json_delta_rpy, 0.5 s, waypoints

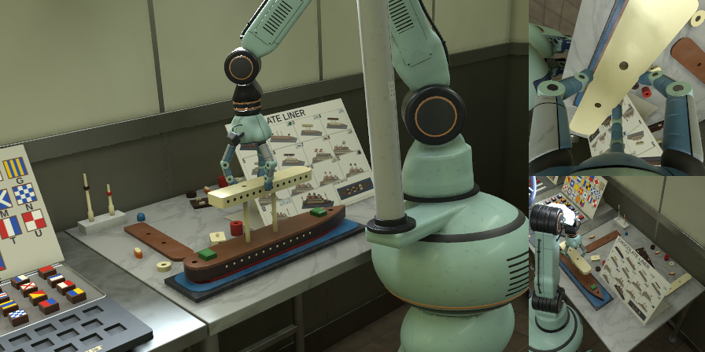R 266 253 1011, -3 -1 -100, 100 1 -3, 69, tips 0 -45 148, 35 21 147, -36 21 147. Base. Camera -776 1048 1430, 75 -59 -30, -63 -77 -6

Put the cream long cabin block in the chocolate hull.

{"arm": {"position": {"x": 0.2, "y": 0.3, "z": -52.5}, "rotation": {"roll": -0.1, "pitch": 0.1, "yaw": 0.0}, "grip": 0.38, "thumb": {"thumb_x": 0.0, "thumb_y": 16.6, "thumb_z": -2.8}, "index": {"index_x": -6.5, "index_y": -12.4, "index_z": -2.5}, "middle": {"middle_x": 6.9, "middle_y": -12.2, "middle_z": -2.7}}}
